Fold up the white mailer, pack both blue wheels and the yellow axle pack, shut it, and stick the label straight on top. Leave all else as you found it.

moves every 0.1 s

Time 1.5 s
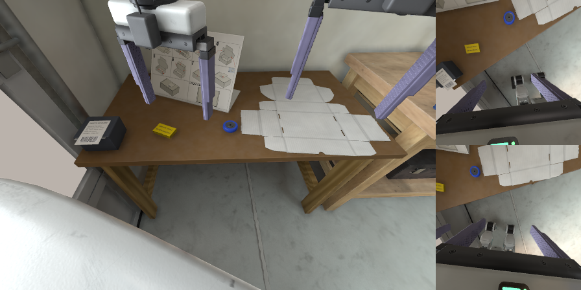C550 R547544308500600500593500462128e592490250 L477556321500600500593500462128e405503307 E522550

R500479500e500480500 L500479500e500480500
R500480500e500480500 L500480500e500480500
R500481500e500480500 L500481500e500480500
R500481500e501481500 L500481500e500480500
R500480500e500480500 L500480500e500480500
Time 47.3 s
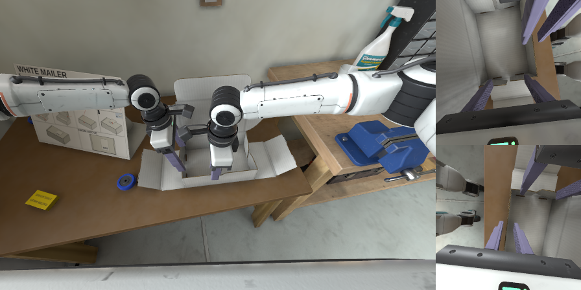C553 R496619312490599499490500600029e575537302 L468623328515599503511501401089e397535288 E499553

R523482513499514499500e519486496
R532493518498521499500
R538498521498526499500
R541500522498527498500
R541500523499527498500
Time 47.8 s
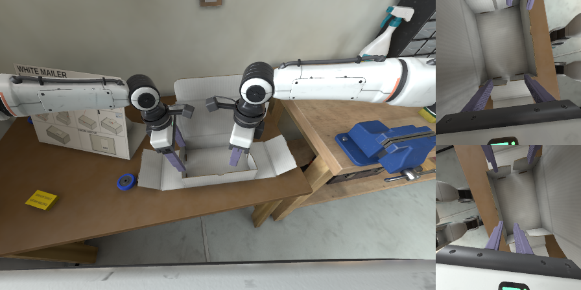C553 R513614322492600501530502595029e589534298 L468623328515599503511501401089e397535288 E499553

R541500523499527498500e523497489
R542501522498527498471e521497489
R543502522498528498500e519496489
R544503521499528498500
R547505520499527498500
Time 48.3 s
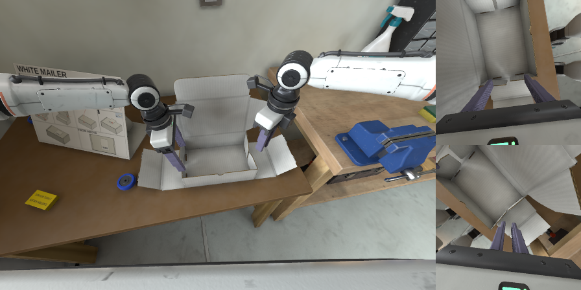C553 R537614333495600502574502567006e601532291 L468623328515599503511501401089e397534288 E499553

R551508518498526498500
R552510516498525498500
R551510515499525498500
R547511515499523498500e511501491
R540514513499520498500
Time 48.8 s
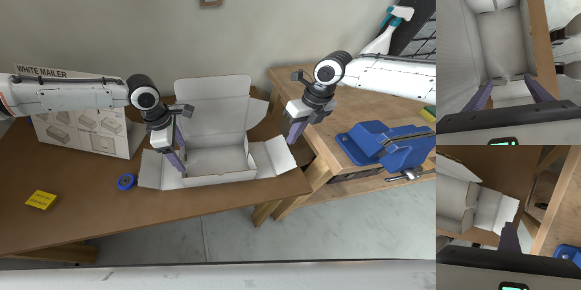C553 R564619342498600500597501526000e610535285 L468623328515599503511501401089e397535288 E499553

R524522508500513498500
R509531504500506499500
R500534502
R497534501
R497530500
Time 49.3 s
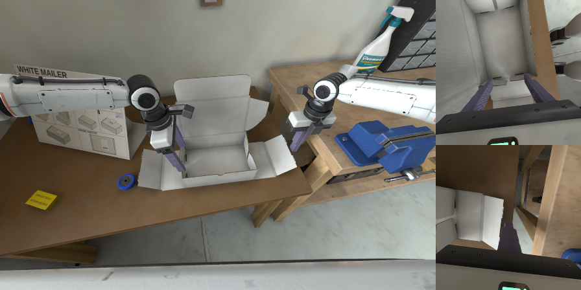C553 R570635344500600500599500513000e609542285 L468623328515599503511501401089e397535288 E499553

R498524501
R499514501
hold
hold
hold
hold
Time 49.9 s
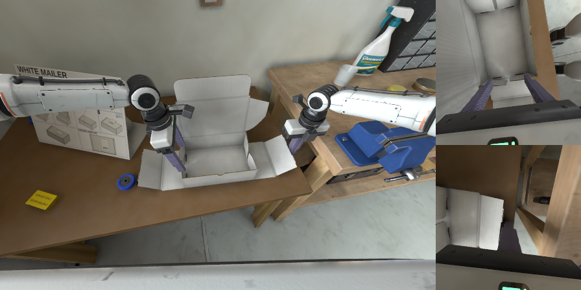C553 R570641344500600500599500513000e607545286 L468623328515599503511501401089e397535288 E499553

hold
R499501501
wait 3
R494499501499500503500
R488496501499500508500e502498499
R484492500498500513500
R481489500498500518500
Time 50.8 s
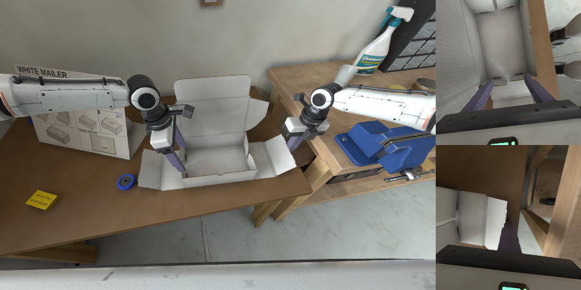C553 R566639344489599499598511513000e609545285 L468623328515599503511501401089e397535288 E499553

R476492498497500520500
R473494497497500519500
R472491497498500515500
R471486497499500509500
R471479497500500500500
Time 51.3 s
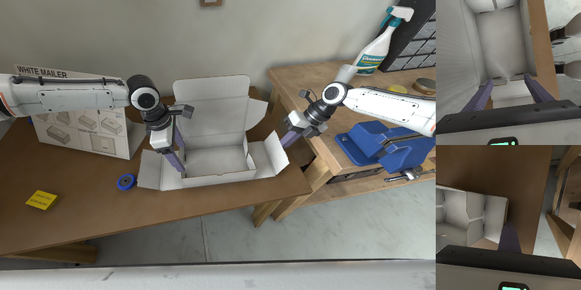C553 R554634343462592495592538512000e611548282 L467623328515599502511501401089e396534288 E499553

R468473497501499493500e492480511
R471473497502500486500
R470475497502500483500
R467481495502500483500
R465487494502500484500
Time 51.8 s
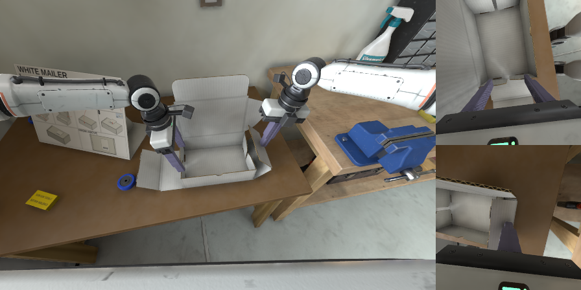C553 R536619340483599498598517513000e601537291 L467623328514599503511501401089e397535288 E499553

R464496492501500486500
R467503491501500489500e461494520
R476510493501500493500e472497512
R486513497
R495510499
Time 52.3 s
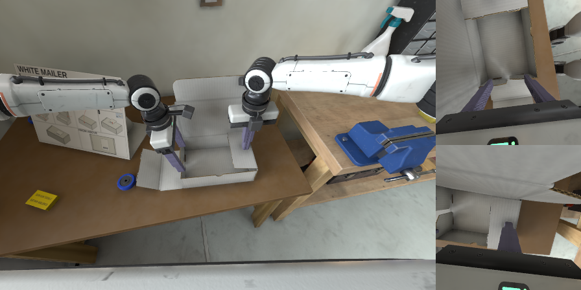C553 R522620336500600501599500514000e585534300 L468623328515599503510501401089e397535288 E499553

R499506500
hold
hold
hold
R504503499500501500536
R509502497501501500540
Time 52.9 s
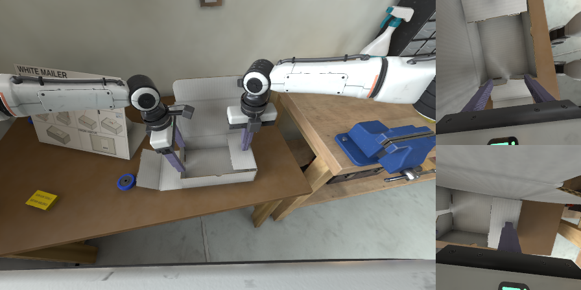C553 R521621336500600501599500513000e585534300 L468623328515599503510501401089e397535288 E499553

R515501499502501500540
R517501502502501500540
R511503502502500500540
R504505502502500500532
R498508502502500500500
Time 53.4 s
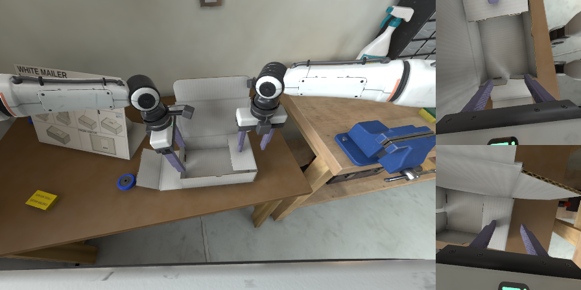C553 R527621336499600505599500512070e591534297 L468623328515599503510501401089e397535288 E499553

R495511501502500500493
R491513501503500500500
R488513501504500500489
R489513501504500500500
R492513501503500500491
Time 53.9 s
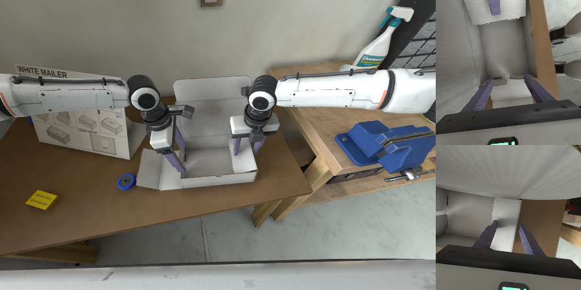C553 R522626336498599511599500512061e588537298 L468623328515599503510501401089e397535288 E499553

R496515501502500500500
R499517501502500500492
R502517502502500500500e499505500
R502518502502500500486
R505516502502500500500
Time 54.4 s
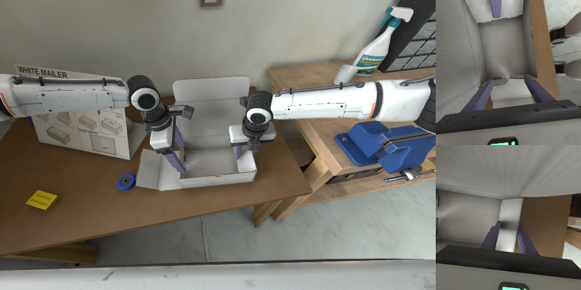C553 R523634336499599516599499512039e588540298 L467624328514599503511501401089e397535289 E499553

R505513500502499501490
R509508502502500500482
R509505502502500499470
R507503502502499498500
R504501502502499497500
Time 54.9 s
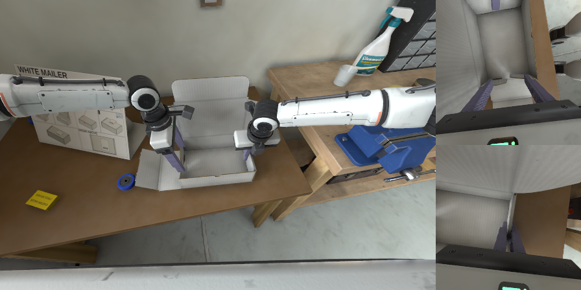C553 R526637337498598519599499512008e591541297 L467624328514599503511501401089e397535288 E499553

hold
hold
R504501503506500498500
R504500504510500498500
R503500506513499498500
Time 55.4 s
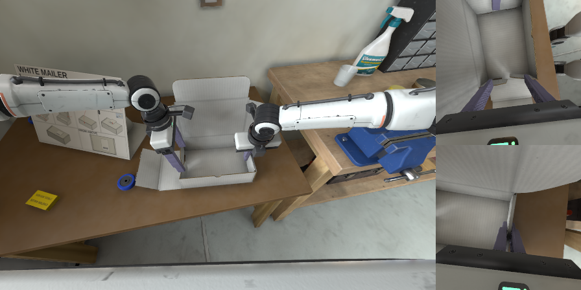C553 R527637336498597525599499511009e592541296 L468624328515599503510501401089e397535288 E499553

R503500507514499499500
R503500506515499498500
R503500506514499498500e504502498
R502500505510499498500e501499500
Re498500501
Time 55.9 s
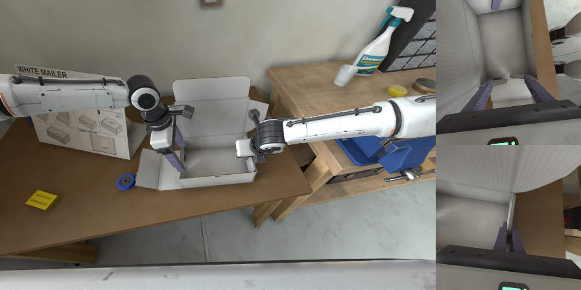C553 R527636337497592539599499511008e595542295 L468623328515599503510501401089e397535288 E499553

hold
hold
L498505496
L498495495498499501460
L501484494498497500460
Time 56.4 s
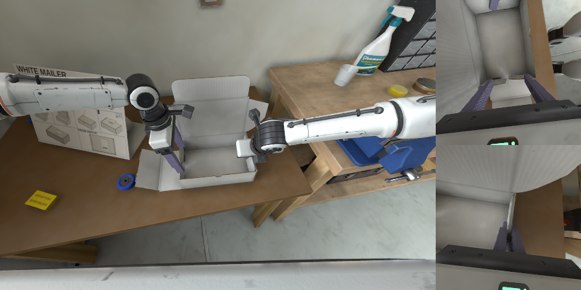C554 R527636338496591540599499512008e595542294 L467622326514599501512500401089e396534288 E499553

L507476495498494499460e499486499
L514481498496487497460
L519491501494481496466
L523497502492477494500
L526499502492475494500
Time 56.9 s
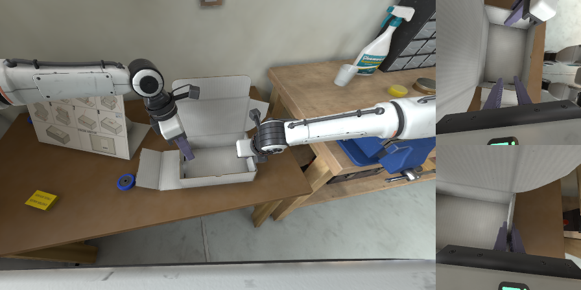C554 R527636338496591541599499512008e595542294 L477614325522598497542488410024e399531289 E499553

L527499503492474494500
L527499504492474493500e511504506
L526499504492475493500e510503505
L526499503492475494500e509503504
L526499503492474494500e508503504
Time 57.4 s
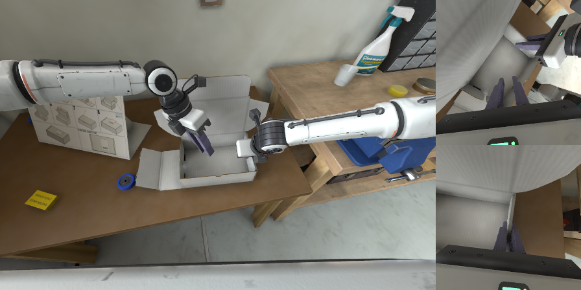C554 R527636338496591541599499512008e595542294 L492614327534594496576470443024e405533292 E499553

L526499505492474493476e508503504
L527500506492474493500
L530500507492475494500
L535500513493478495500
L539501519494481495500
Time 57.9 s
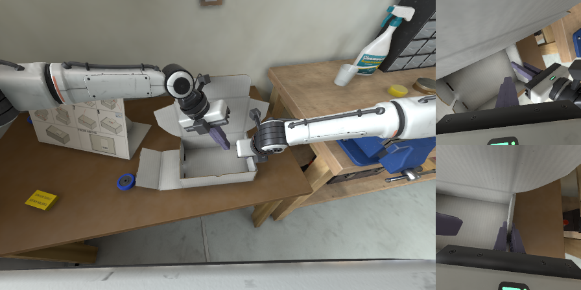C554 R527635338496591541599499512008e595542294 L508613332545589501588455486000e412536296 E499553

L542502523495483496500
L541503523496484496500e538505509
L533505518497488497500
L522507513498492498500
L512511507499495498500
